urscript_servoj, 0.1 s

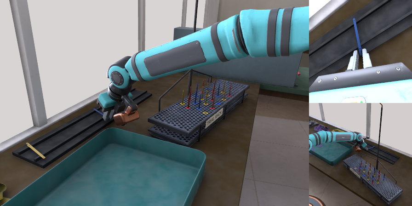R joints -12 16 97 -11 38 -160, 886 146 31, 50 -1 -86, -3 -100 0, 14. Base. Camera 189 600 438, 65 -65 -39, -70 -72 2
servoj([-0.2050, 0.2708, 1.7016, -0.1872, 0.6580, -2.7874])
rq_move(223)
set_base([0.000, 0.000, 0.0000])

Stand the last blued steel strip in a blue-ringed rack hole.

servoj([-0.2079, 0.2730, 1.6973, -0.2008, 0.6643, -2.7791])
rq_move(233)
set_base([0.000, 0.000, 0.0002])
